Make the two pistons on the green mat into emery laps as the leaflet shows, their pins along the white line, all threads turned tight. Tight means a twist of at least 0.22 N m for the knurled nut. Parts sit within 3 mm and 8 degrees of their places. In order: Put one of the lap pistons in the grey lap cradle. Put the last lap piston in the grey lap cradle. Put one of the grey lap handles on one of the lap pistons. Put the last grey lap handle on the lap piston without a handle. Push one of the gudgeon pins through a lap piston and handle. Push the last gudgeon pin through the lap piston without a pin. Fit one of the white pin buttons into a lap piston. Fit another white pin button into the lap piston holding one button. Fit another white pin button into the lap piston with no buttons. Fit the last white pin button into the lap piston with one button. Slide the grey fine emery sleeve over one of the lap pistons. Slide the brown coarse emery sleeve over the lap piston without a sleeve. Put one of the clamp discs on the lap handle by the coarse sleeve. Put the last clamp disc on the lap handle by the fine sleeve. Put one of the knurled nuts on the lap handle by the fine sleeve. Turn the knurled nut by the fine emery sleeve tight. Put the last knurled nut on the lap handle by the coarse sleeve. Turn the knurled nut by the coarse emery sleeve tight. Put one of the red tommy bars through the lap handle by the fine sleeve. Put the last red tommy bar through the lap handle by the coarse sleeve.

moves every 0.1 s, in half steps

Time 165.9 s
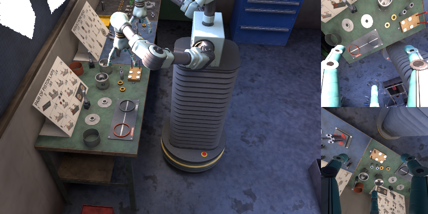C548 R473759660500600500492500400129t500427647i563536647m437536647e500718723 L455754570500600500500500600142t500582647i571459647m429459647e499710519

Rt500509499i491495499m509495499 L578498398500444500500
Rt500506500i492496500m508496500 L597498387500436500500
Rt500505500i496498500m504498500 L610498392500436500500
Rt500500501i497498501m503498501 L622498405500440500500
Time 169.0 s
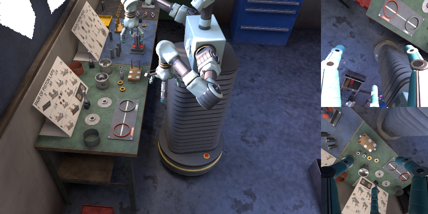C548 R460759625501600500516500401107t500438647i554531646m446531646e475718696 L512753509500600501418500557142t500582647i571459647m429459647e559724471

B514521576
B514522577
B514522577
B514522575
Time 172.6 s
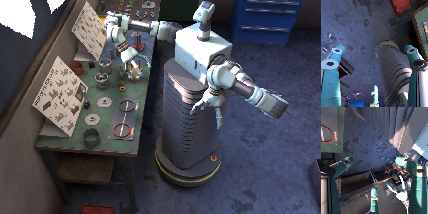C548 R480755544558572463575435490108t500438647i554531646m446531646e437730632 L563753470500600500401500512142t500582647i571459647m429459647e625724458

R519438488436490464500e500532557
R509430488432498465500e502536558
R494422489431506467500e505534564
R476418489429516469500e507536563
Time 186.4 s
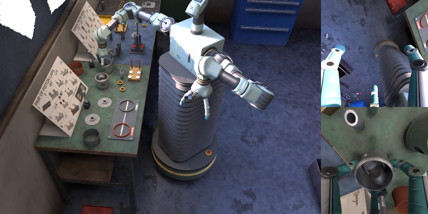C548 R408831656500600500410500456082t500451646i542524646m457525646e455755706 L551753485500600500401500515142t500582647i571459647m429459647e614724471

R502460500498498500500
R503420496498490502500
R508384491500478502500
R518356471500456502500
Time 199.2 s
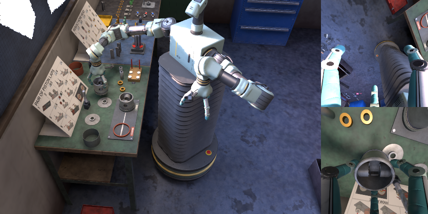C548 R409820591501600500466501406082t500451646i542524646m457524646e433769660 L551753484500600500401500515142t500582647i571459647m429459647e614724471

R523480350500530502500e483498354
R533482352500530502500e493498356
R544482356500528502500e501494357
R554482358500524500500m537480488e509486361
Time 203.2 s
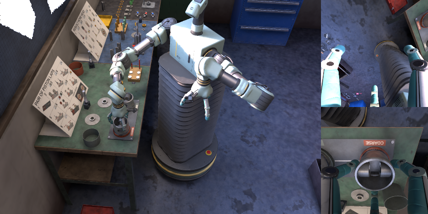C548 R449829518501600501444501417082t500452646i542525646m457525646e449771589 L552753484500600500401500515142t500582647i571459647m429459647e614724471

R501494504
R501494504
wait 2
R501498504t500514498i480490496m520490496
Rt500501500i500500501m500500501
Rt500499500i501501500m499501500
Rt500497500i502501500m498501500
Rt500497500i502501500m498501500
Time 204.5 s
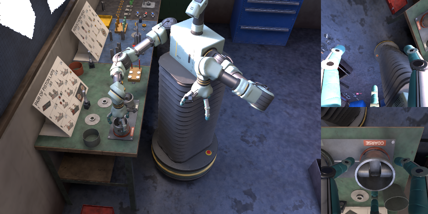C548 R449829518501600500444501417106t500439646i552531647m447531647e450772589 L552753484500600500401500515142t500582647i571459647m429459647e614724471

Rm499500500
hold
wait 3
R502484502t500510501i494496500m507496500
R499470506t500513501i491494500m510494500
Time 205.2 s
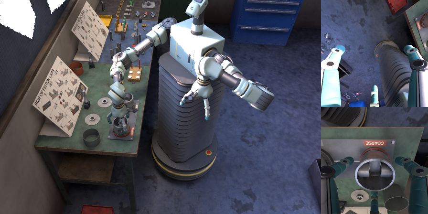C548 R449829518501600501444501417104t500440646i552531647m448530647e450771589 L552753484500600500401500515142t500582647i571459647m429459647e614724471

R482454517t500511500i491494500m510494500
R462446533i490494500m510494500
R436444554t500503500i500501500m510494500
R411448575500504500500t500503500i501501500m510494500
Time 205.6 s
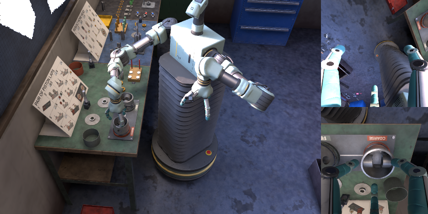C548 R446822521500600500444500417083t500451647i545526647m459523647e445767593 L552753484500600500401500515142t500582647i571459647m429459647e614724471

R398454587500516500500t500510500m511494500
R391456592500532500500t500512500m511494500e457476571
R391458592502558500500t500512500m510494500
R389458593502578500500t500512500m505497500
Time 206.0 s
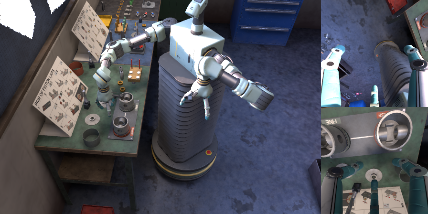C548 R427814536500600500432501427065t500463647i547527647m474515647e437762606 L552753485500600500401500515142t500582647i571459647m429459647e614724471

R389458593500592502500t500505499i494496500m506497498
R389460593500592502500t500514495i477487496m519489491
R388462595500574502500t500505500i495497500m501499500
R389462593500552500500t500502501i495497500
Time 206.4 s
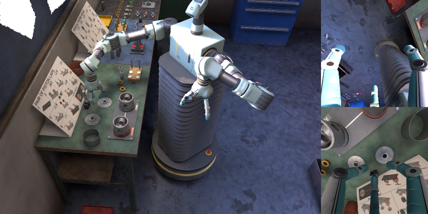C548 R408808551500600500405500468036t500476644i534519646m486508643e432755617 L552753484500600500401500515142t500582647i571459647m429459647e614724471

R396472589500530500500i493496501
R406480580t500499501i490494500
R430498563i490494500
R452508543t500507498i492496498m509495497
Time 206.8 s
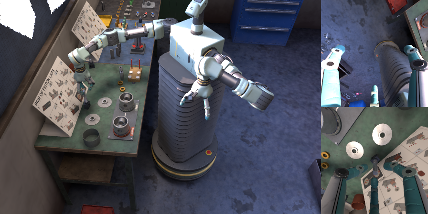C548 R392805564500600500402500481039t500474647i527516647m478512646e431752623 L552753484500600500401500515142t500582647i571459647m429459647e614724471

R476510526t500517493i482490492m520489490
R491506512t500500499i498499500m501500500
Rt500492503m491505504
hold
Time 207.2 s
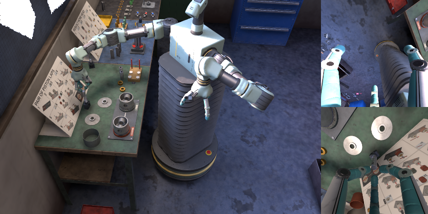C548 R389806567500600501402500481026t500478645i520512645m484509645e431753623 L552753484500600500401500515142t500582647i571459647m429459647e614724471

R502498502
Rm498502500
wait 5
R504498501
hold
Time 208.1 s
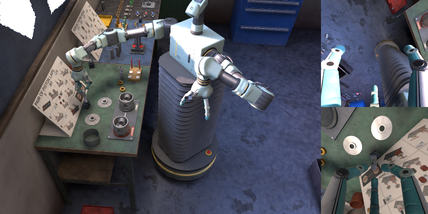C548 R389807566500600501402500481036t500474647i523513646m478513647e431753623 L552753484500600500401500515142t500582647i571459647m429459647e614724471

hold
hold
R501510504
R501524504
R501544506498500500500
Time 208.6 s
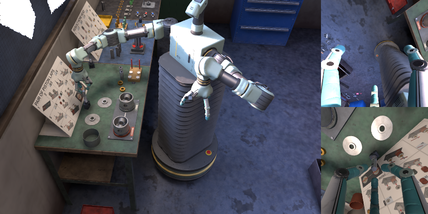C548 R389808566500600501402500481036t500474647i523513646m478513647e431754623 L552753484500600500401500515142t500582647i571459647m429459647e614724471

R501556506
R501562506
R503558505
R504546503
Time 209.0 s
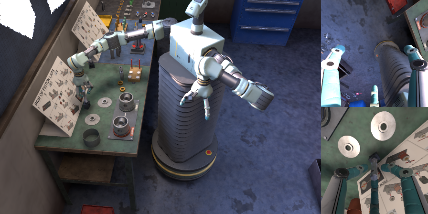C548 R389818567500600500402500481036t500474647i523513646m478513647e431760623 L552753484500600500401500515142t500582647i571459647m429459647e614724471

R502532502
R502518502
hold
hold
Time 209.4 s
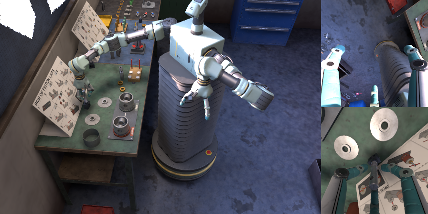C548 R389823567500600500402500481036t500474647i523513646m478513647e432763623 L552753484500600500401500515142t500582647i571459647m429459647e614724471

hold
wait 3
Rt500506500i497498501m504497500
hold
Rt500506500i496498500m504497500
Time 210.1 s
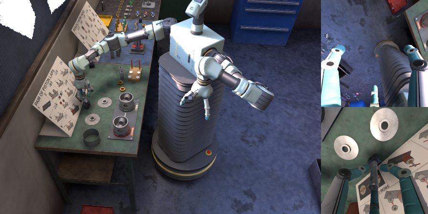C548 R389823567500600500402500481028t500479647i520512647m481511647e432763623 L552753484500600500401500515142t500582647i571459647m429459647e614724471

Rt500506500i495497500m504497500
Rt500506500i495497500m504498500
Rt500506500i495497500m504498500
Rt500501500i495497500m505498500
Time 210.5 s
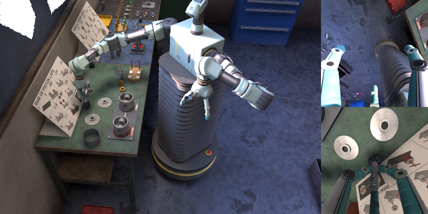C548 R389823567500600500402500481018t500485647i516509647m485509647e432763623 L552753484500600500401500515142t500582647i571459647m429459647e614724471

Ri495497500m504497500
Ri495497499m500500499
Rt500502499i498499499m502499499
Rt500512494i487493492m514493492
Rt500520489i479488485m523487485
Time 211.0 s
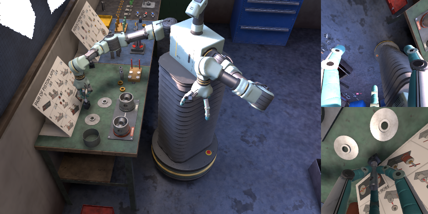C548 R389823567500600500402500481013t500485647i511507647m487507646e432763623 L552753484500600500401500515142t500582647i571459647m429459647e614724471

Rt500520489i477487484m524486484
Ri478487485
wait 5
R502494502
hold
hold
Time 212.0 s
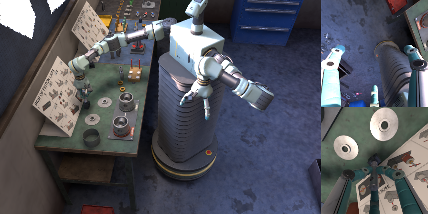C548 R389823567500600500402500481011t500486646i511506646m488507646e432763623 L552753484500600500401500515142t500582647i571459647m429459647e614724471

R504478503
R505460503500498502500
R518428504500490502500t500520489i477487483m524485483
R536404503500476500500t500519490i478488485m522485485
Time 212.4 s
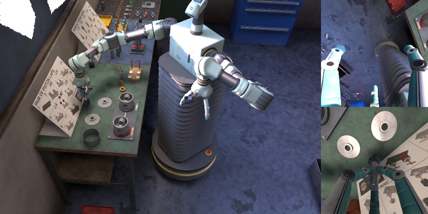C548 R390816567500600500402500478010t500487646i511506646m488507646e431760625 L551753484500600500401500515142t500582647i571459647m429459647e614724471

R571396502500454500500t500521488i476486482m525484482
R603404505500430500500t500523486i473484479m528482478
R625424506500406500500t500525484i471483476m531481475
R633442507502388498500m530481475e496492530
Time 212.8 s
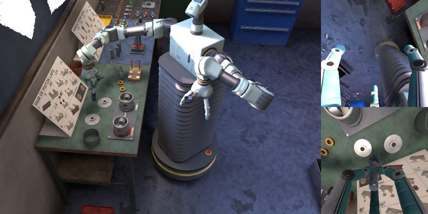C548 R406802567499600500419499442010t500487646i510506646m488507646e429754633 L552753485500600500401500515142t500582647i571459647m429459647e614724471

R629456506502378498500
R626462504502374498500
R628464504502372498500
R634462503502376498500e500496488
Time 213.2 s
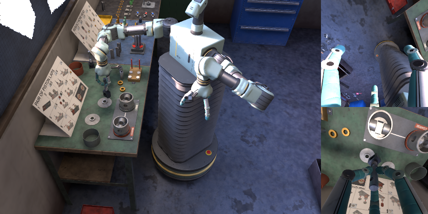C548 R427796567499600500476500403010t500487646i510506646m488507646e429753636 L552753484500600500401500515142t500582647i571459647m429459647e614724471

R642464505502390498500e501498484
R640468505500410498500e501492474
R622486505500436498500e501498474
R593506505500458498500
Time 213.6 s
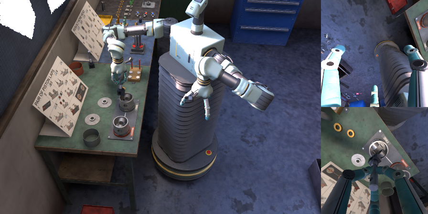C548 R448793568499600500525500403010t500487646i510506646m488507646e429752633 L552753484500600500401500515142t500582647i571459647m429459647e614724471

R558516504502476498500
R528518502
R512514502500496498500
hold
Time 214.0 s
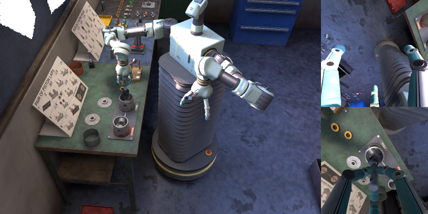C548 R453796568499600501532501405010t500487646i510506646m488507646e429755631 L552753484500600500401500515142t500582647i571459647m429459647e614724471

hold
hold
hold
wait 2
Rm529480475
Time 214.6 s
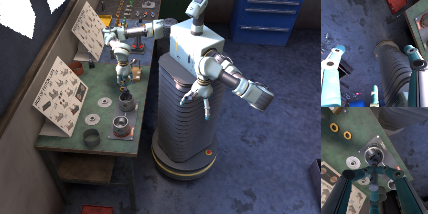C548 R453797568500600501532501405010t500487646i510506646m488507646e430755631 L552753484500600500401500515142t500582647i571459647m429459647e614724471

hold
R499496504
R499498504
hold
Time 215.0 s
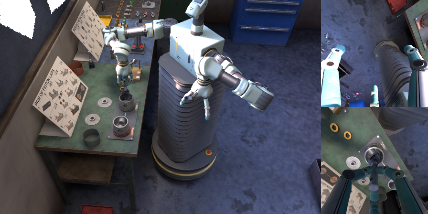C548 R453797568500600501532501405010t500487646i510506646m488507646e430755631 L552753484500600500401500515142t500582647i571459647m429459647e614724471

hold
hold
R502500502
R502506502500502502500
R502514502
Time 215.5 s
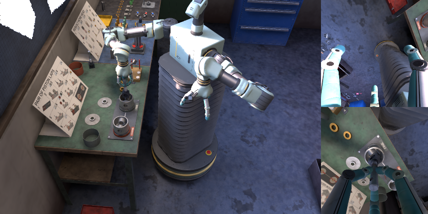C548 R453798568500600501532501405010t500487646i510506646m488507646e430756631 L552753484500600500401500515142t500582647i571459647m429459647e614724471

R501518504500502502500
R501516504
R501510504
hold
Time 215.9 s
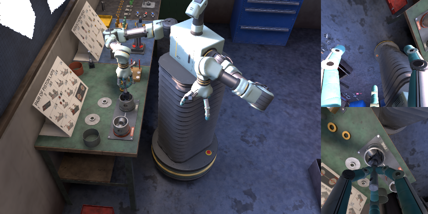C548 R453801568499600501531501405010t500487646i510506646m488507646e430759632 L552753484500600500401500515142t500582647i571459647m429459647e614724471

hold
R502496502
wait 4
R501496504500502502500
R501498504
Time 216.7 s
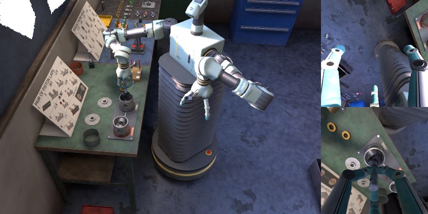C548 R453802568499600501531501405010t500487646i510506646m488507646e430759632 L552753484500600500401500515142t500582647i571459647m429459647e614724471

R501502504
R502506502
R502508502t499525484i471484477m529479475
R502508502
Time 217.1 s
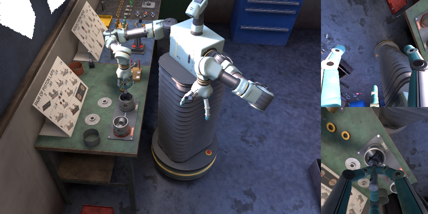C548 R453803568498600501530501405010t500487646i510506646m488507646e430760632 L552753484500600500401500515142t500582647i571459647m429459647e614724471

R502506502e505522497
R502504502e505520497
Re502512498
hold
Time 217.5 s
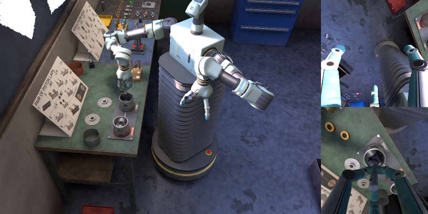C548 R453805568498600501530501405010t500487646i510506646m488507646e431763631 L552753484500600500401500515142t500582647i571459647m429459647e614724471

hold
hold
hold
hold
hold
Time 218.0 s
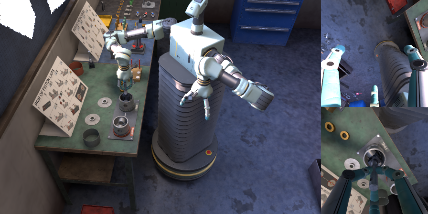C548 R453805568498600501530501405010t500487646i510506646m488507646e431763632 L552753484500600500401500515142t500582647i571459647m429459647e614724471

R501498504500498500500
R501504504
R501514504
R499524504500498500500
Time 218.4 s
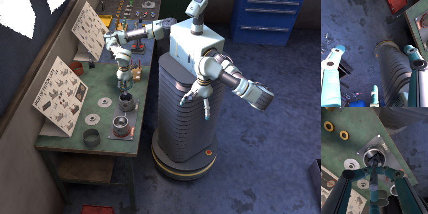C548 R453806568498600501531501405010t500487646i510506646m488507646e431764632 L552753484500600500401500515142t500582647i571459647m429459647e614724471

R500530502
R502530502
R502522502
R502514502t499526484m530479474
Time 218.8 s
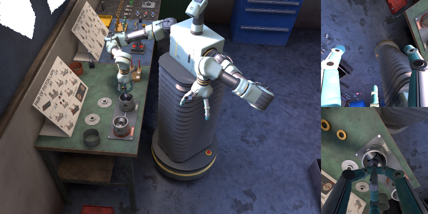C548 R453812568498600501531501405010t500487646i510506646m488507646e432768632 L552753484500600500401500515142t500582647i571459647m429459647e614724471

R502506502
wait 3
R501498504t499514493i484491490m517488489
Rt500501500i499500500m501500500
Rt500499500i501501500m499501500
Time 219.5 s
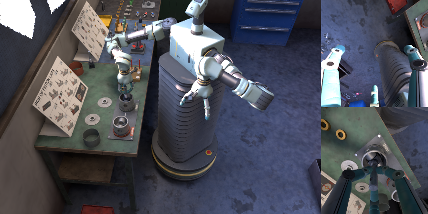C548 R453813568498600501531501405012t500486647i511506646m487507647e432769632 L552753484500600500401500515142t500582647i571459647m429459647e614724471

Rt500498500i502501500m498501500
Rt500497499i503501499m498501499
Rt500492499i508504499m494503499
Rt500490500i510505500m491505500
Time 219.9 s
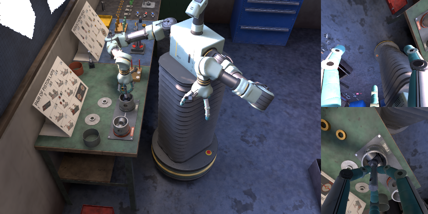C548 R453813568498600501531501405020t500481646i514508646m484509646e432770632 L552753484500600500401500515142t500582647i571459647m429459647e614724471

Rt500493500m493504500
hold
Rm499501500
hold
hold
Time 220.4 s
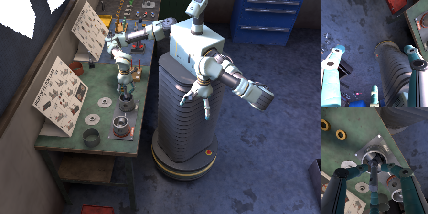C548 R453813568498600501531501405036t500474646i522513646m477513646e432770632 L552753484500600500401500515142t500582647i571459647m429459647e614724471

R502484502
R502468502
R502442502
R499424506e488438498
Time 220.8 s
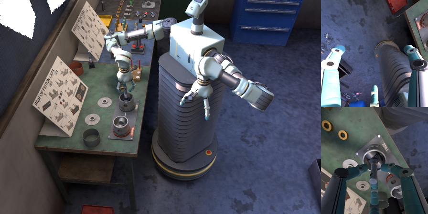C548 R453807568498600501531501405036t500474646i522513646m477513646e431766632 L552753484500600500401500515142t500582647i571459647m429459647e614724471

R488414518500508500500e487428514
R473418539500518500500e488430538
R448442573500534500500e492450580
R425472603498550500500e498474620
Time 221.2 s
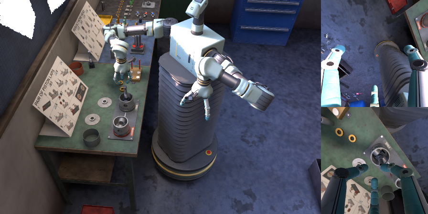C548 R450796573498600501523501403036t500474646i522513646m477513646e429754638 L552753484500600500401500515142t500582647i571459647m429459647e614724471

R411496624498574500500e507492642
R405510631498592500500e517498646
R408512628498610500500e525494636
R414514621498622500500e531490627
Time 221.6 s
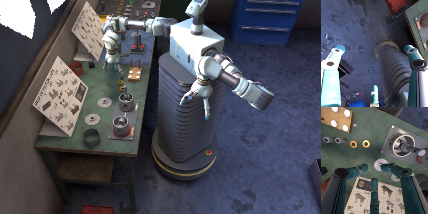C548 R433797596499600500467500405036t500474646i522513646m477513646e431753662 L552753485500600500401500515142t500582647i571459647m429459647e614724471

R420512612498630500500e533490607
R427512603500632500500
R431512596500632500500
R434510592500632502500
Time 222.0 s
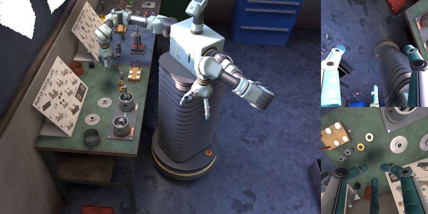C548 R420799613500600500412500453036t500474646i522513646m477513646e436751679 L552753485500600500401500515142t500582647i571459647m429459647e614724471

R436510591498632502500
R436510591498632502500
R434510592498632500500
R429512598500634500500
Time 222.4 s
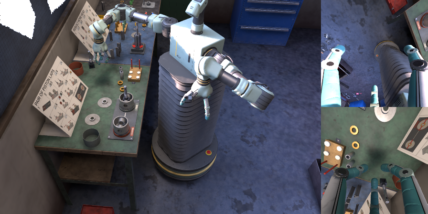C548 R409801627500600500404500527036t500474646i522513646m477513646e442749689 L552753485500600500401500515142t500582647i571459647m429459647e614724471

R423512606500632500500
R417514615500628500500
R411514624500616500500
R408516630500602500500
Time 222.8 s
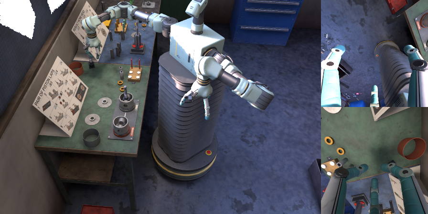C548 R395804646501600500445501584036t500474646i522513646m477513646e445748695 L552753485500600500401500515142t500582647i571459647m429459647e614724471

R411514624500580500500
R419514614500562502500
R439510589502540502500
R456506562502524502500
